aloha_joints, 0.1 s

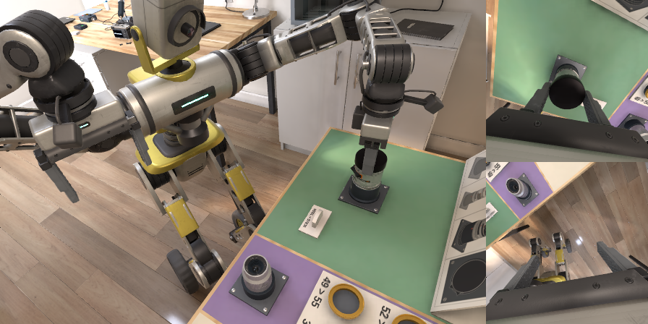R joints 155 54 -114 107 -47 109 -128, 315 -251 1055, 0 0 -100, 0 -100 0, 110. L joints 118 41 -106 90 -69 93 -104, 472 207 912, 0 0 -100, 49 -87 0, 62. Torso joints 239. Base. Camera 751 -255 1376, -65 37 -66, 58 81 -12
[2.059, 0.717, -1.848, 1.576, -1.209, 1.624, -1.811, 0.56, 2.699, 0.951, -1.993, 1.866, -0.818, 1.896, -2.237, 1.00, 0.239, 0.000, 0.000, 0.000]

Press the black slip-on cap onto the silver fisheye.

[2.059, 0.717, -1.848, 1.575, -1.210, 1.624, -1.811, 0.82, 2.699, 0.951, -1.993, 1.867, -0.818, 1.895, -2.237, 1.00, 0.239, 0.000, 0.000, 0.000]
